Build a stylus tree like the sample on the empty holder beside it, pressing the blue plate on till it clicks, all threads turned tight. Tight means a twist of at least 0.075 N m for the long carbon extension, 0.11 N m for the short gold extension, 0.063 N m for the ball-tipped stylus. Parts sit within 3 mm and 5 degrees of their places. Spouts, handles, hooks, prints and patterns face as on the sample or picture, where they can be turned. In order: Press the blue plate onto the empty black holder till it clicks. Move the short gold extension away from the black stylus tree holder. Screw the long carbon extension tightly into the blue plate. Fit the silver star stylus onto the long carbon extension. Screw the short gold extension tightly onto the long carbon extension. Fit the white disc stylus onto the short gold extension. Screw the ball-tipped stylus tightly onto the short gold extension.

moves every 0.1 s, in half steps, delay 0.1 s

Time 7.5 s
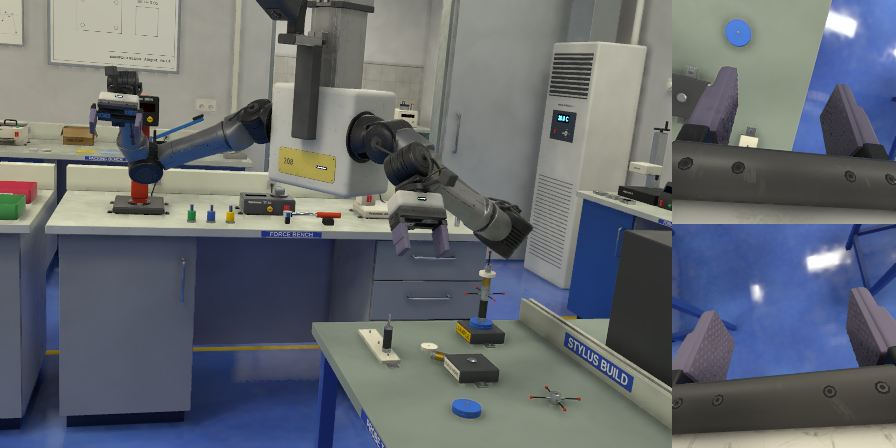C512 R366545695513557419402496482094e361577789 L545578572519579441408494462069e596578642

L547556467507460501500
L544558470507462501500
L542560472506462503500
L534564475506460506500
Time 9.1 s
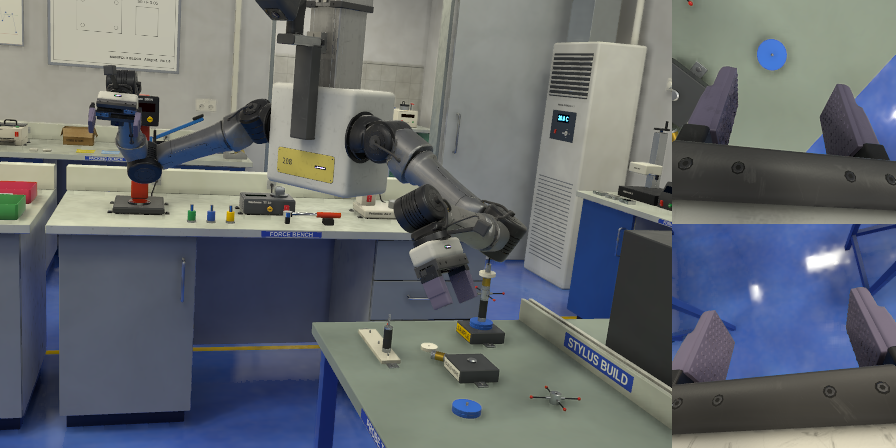C512 R365545695513557419402496482094e361577789 L559596562540582460432497427069e593578640

hold
hold
L500494500501500501500
L503482497503498503500
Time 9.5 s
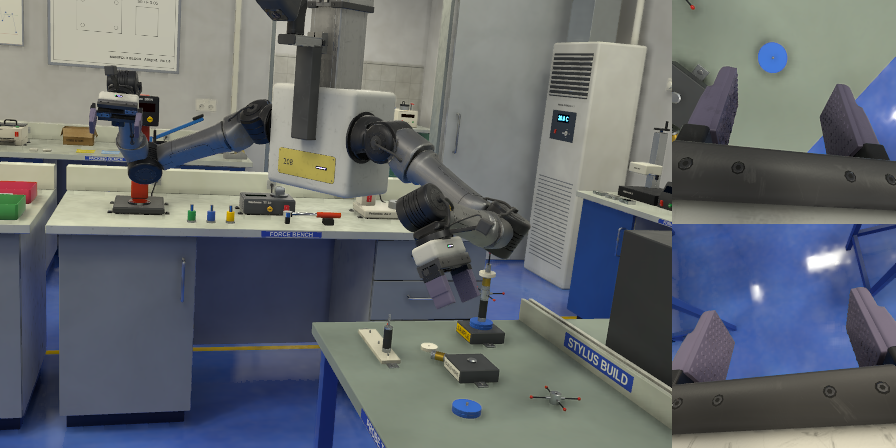C512 R366545694513557419402496482094e361577788 L560596562540582459432497427069e594577640

L503466486506498506500e499472482
L504456473511498508500e501442470
L513456456513496510500e494428460
L517462443513494510500e480444460
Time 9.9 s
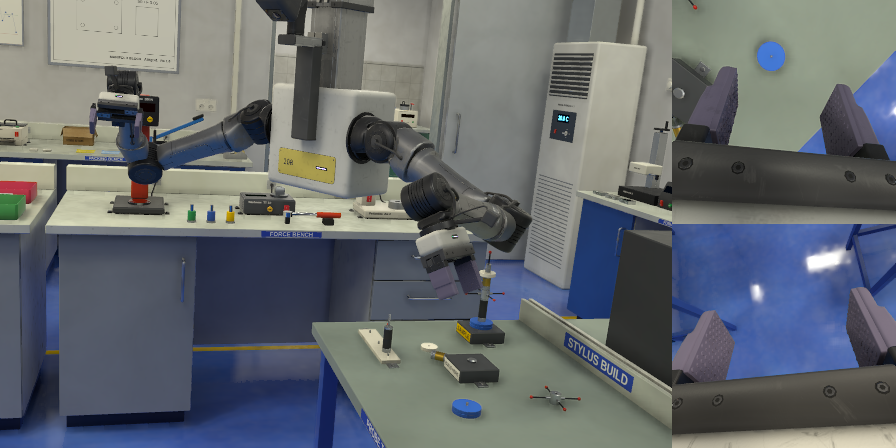C512 R366545694513557419402496482094e361578788 L561591560538585463432498426069e594571637

L514476452510496510500e476468467
L507488470507498507500
L503498489
hold
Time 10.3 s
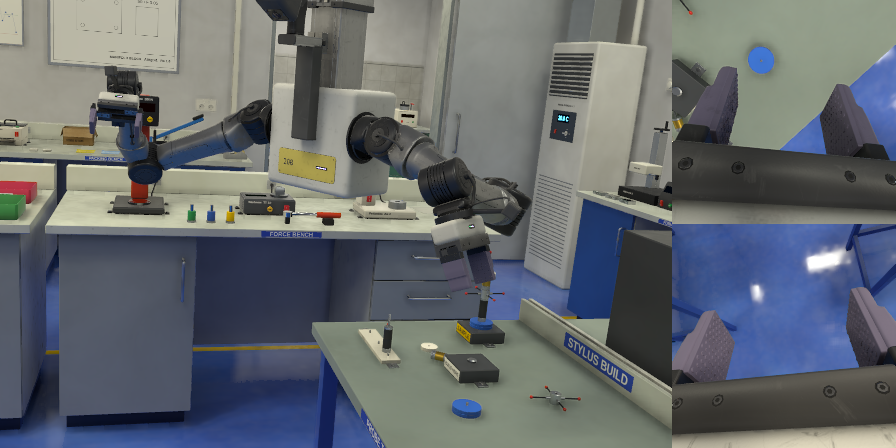C512 R366545694513557419402496482094e361578788 L564584550533590472435500424069e590563630

hold
hold
hold
Le504492501
L499500499e511470500
